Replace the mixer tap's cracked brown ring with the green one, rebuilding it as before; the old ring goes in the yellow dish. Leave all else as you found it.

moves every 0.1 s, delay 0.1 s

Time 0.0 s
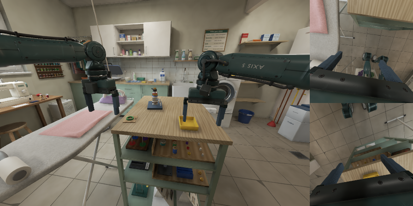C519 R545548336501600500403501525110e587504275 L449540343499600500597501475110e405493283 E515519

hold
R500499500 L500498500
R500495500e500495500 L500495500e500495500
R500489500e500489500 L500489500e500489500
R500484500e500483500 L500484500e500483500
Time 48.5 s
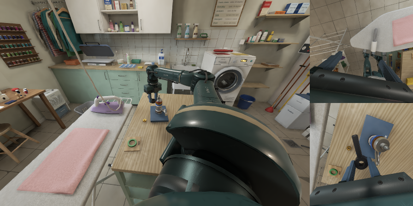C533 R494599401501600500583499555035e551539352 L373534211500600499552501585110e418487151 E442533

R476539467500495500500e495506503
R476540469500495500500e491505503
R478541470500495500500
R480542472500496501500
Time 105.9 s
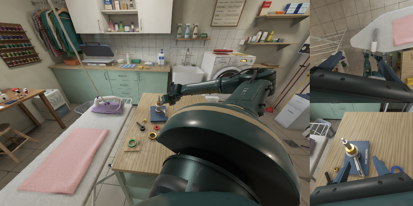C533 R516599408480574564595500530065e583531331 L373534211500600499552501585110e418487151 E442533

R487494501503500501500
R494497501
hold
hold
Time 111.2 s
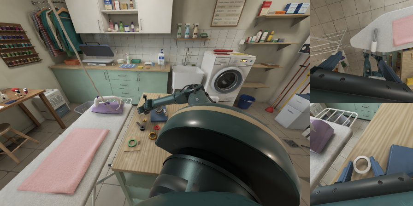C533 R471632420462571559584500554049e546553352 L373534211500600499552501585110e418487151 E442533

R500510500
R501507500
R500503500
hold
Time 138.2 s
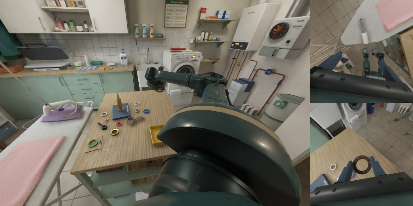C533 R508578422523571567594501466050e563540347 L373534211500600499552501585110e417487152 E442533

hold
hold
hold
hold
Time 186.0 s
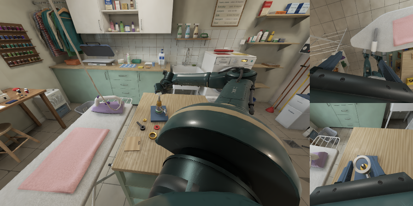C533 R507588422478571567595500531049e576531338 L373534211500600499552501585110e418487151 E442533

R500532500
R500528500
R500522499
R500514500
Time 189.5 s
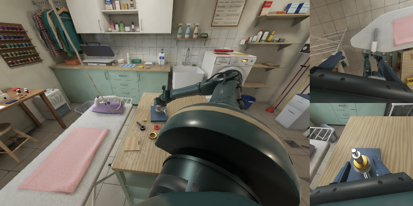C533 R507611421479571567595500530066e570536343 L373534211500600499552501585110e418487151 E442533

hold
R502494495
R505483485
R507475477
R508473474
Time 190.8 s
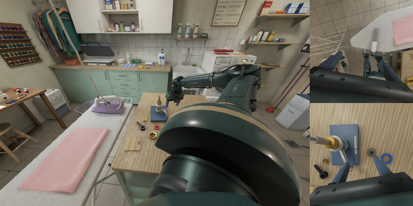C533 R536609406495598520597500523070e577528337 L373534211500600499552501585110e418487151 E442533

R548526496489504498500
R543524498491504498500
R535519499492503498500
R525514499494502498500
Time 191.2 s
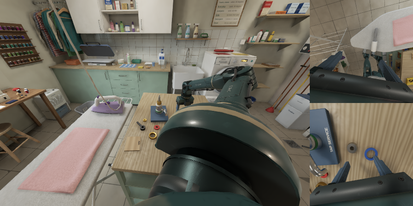C533 R555620405499600504598501517070e575531339 L373534211500600499552501585110e418487151 E442533

R516509499
R508504500499500499500
hold
R500500500
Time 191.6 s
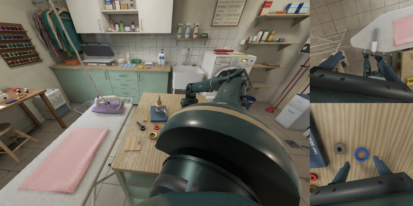C533 R561623405500600500599500516070e574533340 L373534211500600499552501585110e418487151 E442533

hold
R500504500
R500514500
R500524500
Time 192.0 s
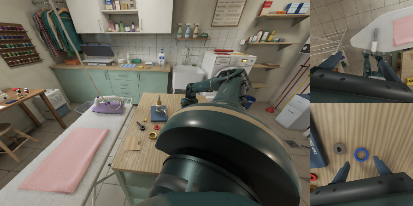C533 R561624405500600500599500516070e573533341 L373534211500600499552501585110e418487151 E442533

R500527500
R501524500
R500517500
R500511500
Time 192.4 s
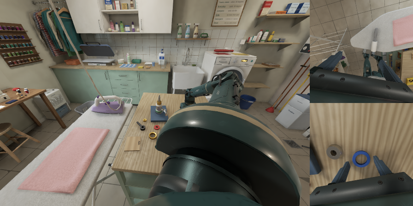C533 R561635405500600500599500516070e569538344 L373534211500600499552501585110e418487151 E442533

hold
hold
R500500501500500500474
hold
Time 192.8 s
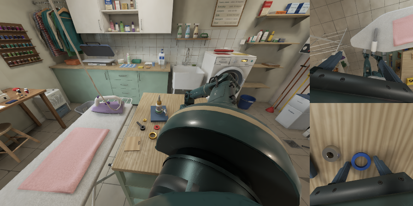C533 R561637405500600500599500516070e569539344 L373534211500600499552501585110e418487151 E442533

hold
hold
hold
hold
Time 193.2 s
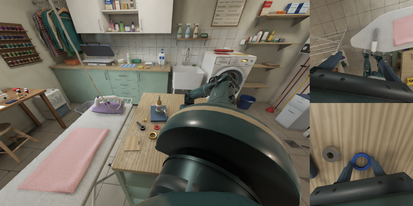C533 R561637405500600500599500516050e568539344 L373534211500600499552501585110e418487151 E442533

R500500500500500500492
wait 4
R499491500
R497480500500499500500
R489468502500493500500
R479461505500487500500
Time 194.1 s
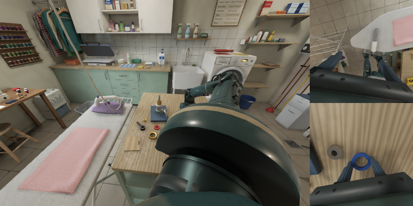C533 R559629406500600500598500520050e571535342 L373534211500600499552501585110e418487151 E442533

R471457508499483500500
R466457510499480500500
R464459511500477500500
R463460510500476500500
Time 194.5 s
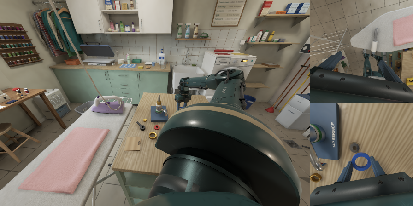C533 R546611410500600500588499548050e571534342 L373534211500600499552501585110e418487151 E442533

R462461510499475501500
R461462511499475500500
R460463512500475500500
R460464512500476500500
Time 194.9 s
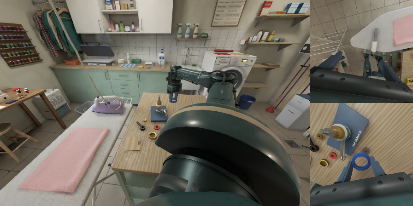C533 R529594414500600500564500576050e563539347 L373534211500600499552501585110e418487151 E442533

R459466512500478500500
R458471511500480500500e458505516 Le501500500
R463484510500485500500
R472496508500490500500
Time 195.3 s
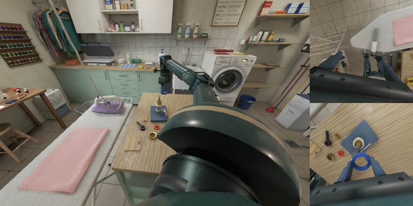C533 R514582418500600500542500591050e551542352 L373534211500600499552501585110e418487151 E442533

R484508505500494500500
R493513503500496500500
R498510501
hold
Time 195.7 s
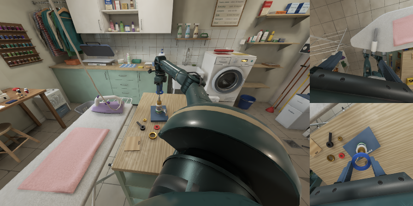C533 R508585420500600499534501594050e542543355 L373534211500600499552501585110e418487151 E442533

hold
hold
R500510500
R500520500
R500529500
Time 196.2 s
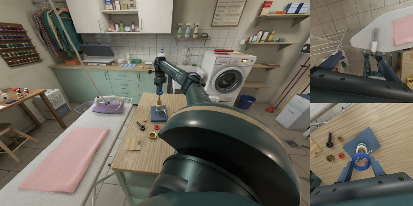C533 R508588420500600500534500594050e543544354 L373534211500600499552501585110e418487151 E442533

R501531500501500500500
R500528500
R500521500
R500515500
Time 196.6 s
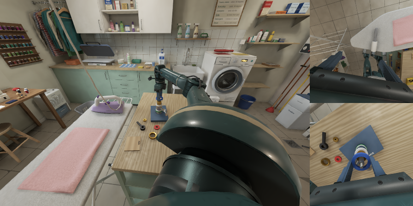C533 R508600420500600500534500594050e544547354 L373534211500600499552501585110e418487151 E442533

R500510500
R500507500
R500505500
hold
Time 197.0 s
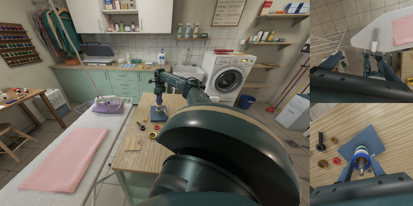C533 R508604420500600501534500594050e544548354 L373534211500600499552501585110e418487151 E442533

hold
hold
R500505500
R500510500
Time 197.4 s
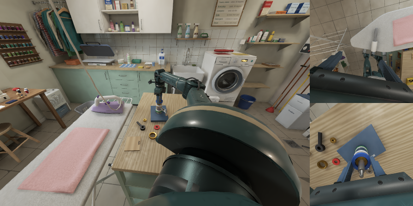C533 R508605420500600500534500594050e544548354 L373534211500600499552501585110e418487151 E442533

R500511500
R500509500
R500506500
R500505500
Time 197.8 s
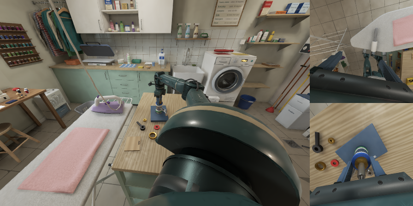C533 R508610420500600500534500594050e543549354 L373534211500600499552501585110e418487151 E442533

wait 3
R500501501500500500500
hold
hold
R500501500
R500500500
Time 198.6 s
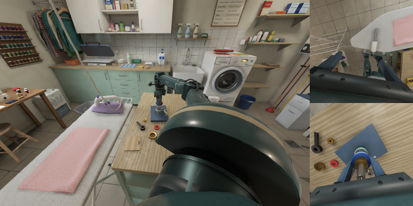C533 R508610421500600501534499594050e543550354 L373534211500600499552501585110e418487151 E442533

hold
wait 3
R500500500500500500519
hold
hold
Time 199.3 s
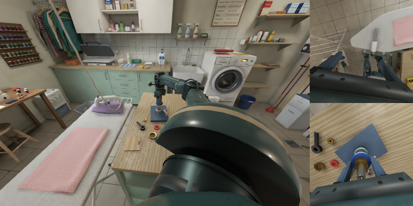C533 R508610420500600501534499594061e543549354 L373534211500600499552501585110e418487151 E442533

hold
hold
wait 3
R500493500499499500500
R500481499499497500500
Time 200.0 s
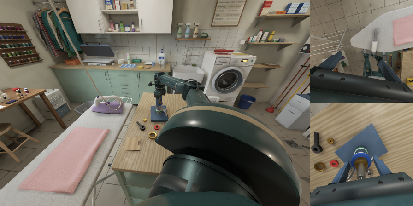C533 R508610420500600500534500594069e543549354 L373534211500600499552501585110e418487151 E442533

R500468496500490500496
R499458493500482500500
R498458487500477500500
R496466481500476500500
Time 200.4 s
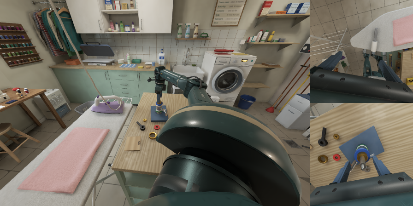C533 R508595418499600500516500599065e547545353 L373534211500600499552501585110e418487151 E442533

R495478475500475500500
R493490469500474500500
R492503462499471500500
R491515457499466499500
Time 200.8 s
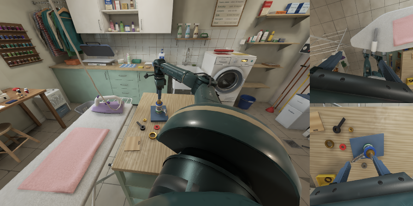C533 R505587407500600501478499597065e557541350 L373534211500600499552501585110e418487151 E442533

R490523456499461500500
R490529456499459500500
R491533457500460500500
R492535459500461500500
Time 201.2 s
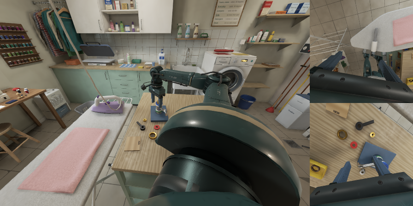C533 R502597388500600500429500570065e565538346 L373534211500600499552501585110e418487151 E442533

R492536461499463500500
R492537462499465500500
R492535465499470500500
R493530470499476500500
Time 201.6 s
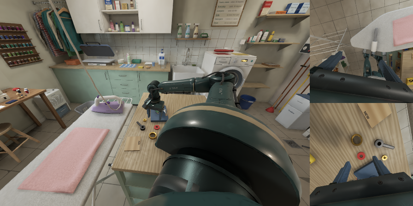C533 R499613371500600500403500523065e566538345 L373534211500600499552501585110e418487151 E442533

R495523477500484500500
R497516484500491500500
R498510491
R499504496500499500500
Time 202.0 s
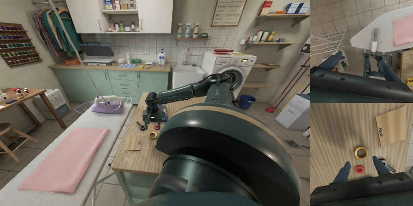C533 R497622362500600500400500503065e565539346 L373534211500600499552501585110e418487151 E442533

hold
hold
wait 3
R500500501
hold
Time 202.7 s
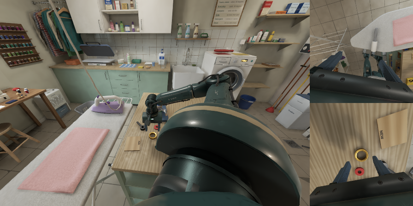C533 R497622362500600500400500502065e565539346 L373534211500600499552501585110e418487151 E442533

hold
hold
R500512500
R500524500
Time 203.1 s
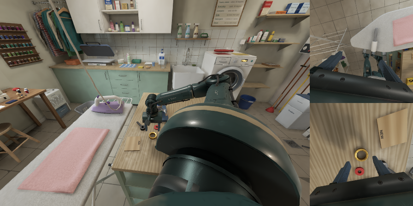C533 R497624362500600500400500502065e564540347 L373534211500600499552501585110e418487151 E442533

R500528500
R501525500
R500518500
R500512500
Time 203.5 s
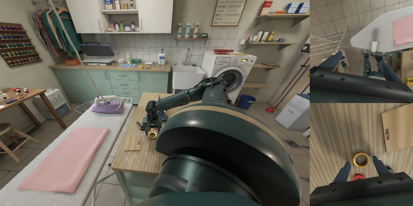C533 R497634362500600500400500502065e562544348 L373534211500600499552501585110e418487151 E442533

R500506500
hold
R500500500
R500500500500500500475
hold
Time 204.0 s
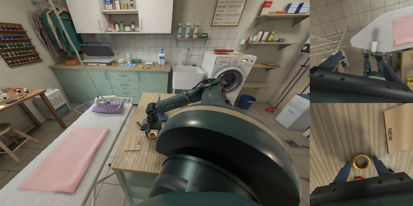C533 R497636362500600500400500502065e561544348 L373534211500600499552501585110e418487151 E442533

hold
hold
hold
hold
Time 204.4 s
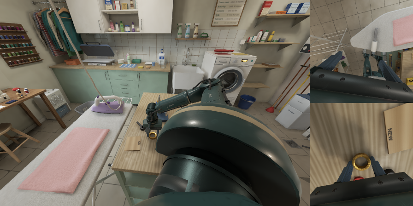C533 R497636362500600500400500502050e561544348 L373534211500600499552501585110e418487151 E442533

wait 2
R500490500
R500478500
R501462503500498500500
R501450506500497500500
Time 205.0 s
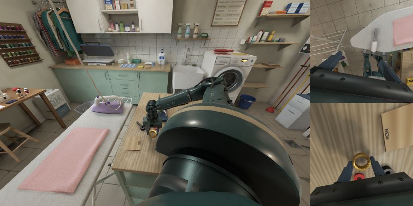C533 R497630362500600500400500502050e562543347 L373534211500600499552501585110e418487151 E442533

R502445512500496500500
R503447518499495500500
R505452526499495500500
R507456533500495500500
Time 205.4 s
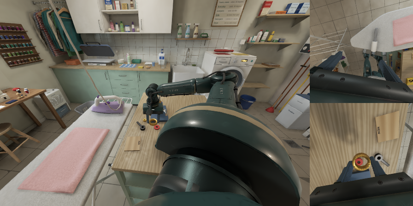C533 R498605370500600500400500495050e568536345 L373534211500600499552501585110e418487151 E442533

R508462539500494500500
R509468545500494500500
R510475549500494500500
R510479552501494500500
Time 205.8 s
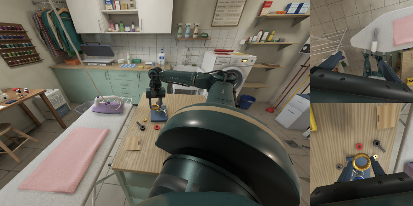C533 R502590388500600499401500486050e564538347 L373534211500600499552501585110e418487151 E442533

R511484554501495500500
R511489554501495500500e469511514
R510494549501496499500e465508514
R508496542501497499500e465503512
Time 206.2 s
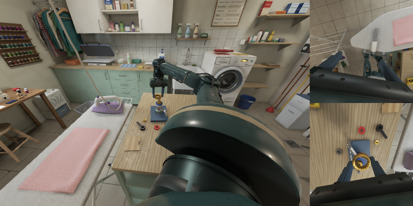C533 R506585410499600499402499479050e551543352 L373534211500600499552501585110e418487151 E442533

R506498531501498499500
R504499521
R502501512
hold
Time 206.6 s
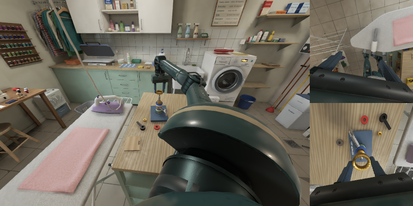C533 R508584420500600499403499477050e543543354 L373533211500600499552501585110e418487151 E442533

hold
hold
hold
hold
R500509500
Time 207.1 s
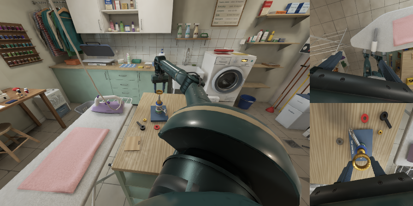C533 R508585421500600500403500477050e542543355 L373533211500600499552501585110e418487151 E442533

R501519500
R501528500
R500531500
R500527500
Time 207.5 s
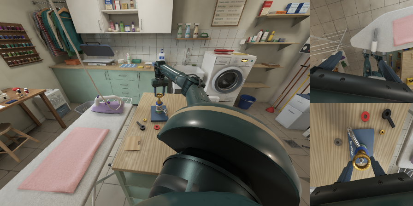C533 R508595421500600500403500477050e543546354 L373533211500600499552501585110e418487151 E442533

R500521500
R500514500
R500510500
R500507499
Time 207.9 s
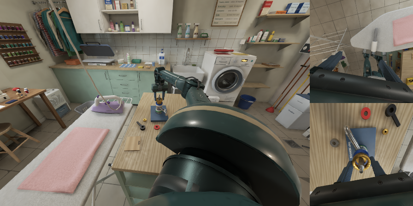C533 R508602421500600500403500477050e543548354 L373533211500600499552501585110e418487151 E442533

R500505500
hold
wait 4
R500499499
hold
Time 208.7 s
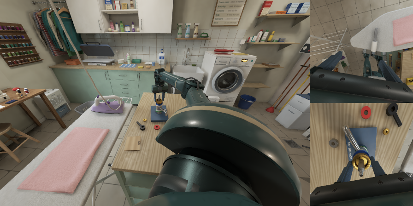C533 R508604421500600500403500477050e543548354 L373533211500600499552501585110e418487151 E442533

hold
hold
R500502500
R500504500
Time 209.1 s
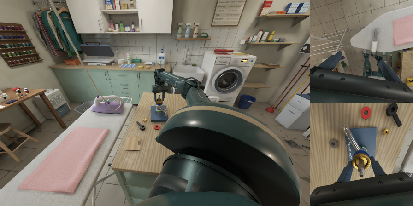C533 R508604420500600500403500477050e543548354 L373533211500600499552501585110e418487151 E442533

R500505500
R500504500
hold
hold
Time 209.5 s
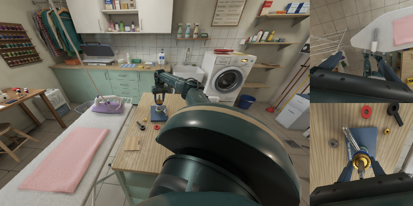C533 R508606420500600500403500477050e543548354 L373533211500600499552501585110e418487151 E442533

R500500499500522500500
R500501499500544500500
R500501499500554500500
R500501499500554500500
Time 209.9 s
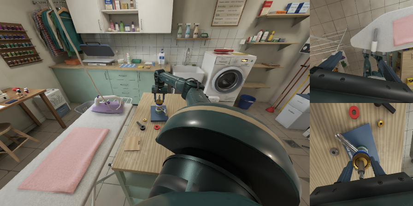C533 R508606420500600500404500527050e543549354 L373533211500600499552501585110e418487151 E442533

R500501499500554500500
R500501499500554500500
R500501499500555500500
R500501499500555500500
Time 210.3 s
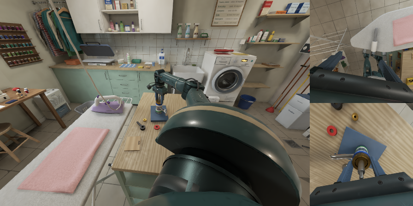C533 R508606420500600500452500588050e543549354 L373533211500600499552501585110e418487151 E442533

R500501499500555500500
R500501499500554500500
R500501499500554500500
R500501499500555500500
